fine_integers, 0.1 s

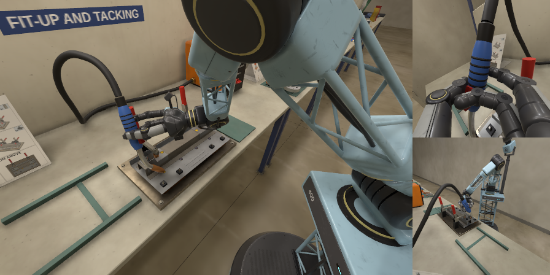R 738 -189 1033, 94 28 -17, 22 -93 -30, 0, tips 0 -37 182, 30 19 177, 0 -29 124, -30 15 176. Base. Camera 472 284 1433, 4 -77 -64, -99 -10 5
73850,-18943,103336,-21526,305,-17249,0,0,-3690,18193,3034,1938,17719,0,-2918,12444,-3034,1451,17603,0,0,0

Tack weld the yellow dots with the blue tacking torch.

73942,-19016,104720,-21493,235,-17234,0,0,-1986,17885,3034,792,17371,0,-2953,12384,-3034,624,17349,-3,-4,-1
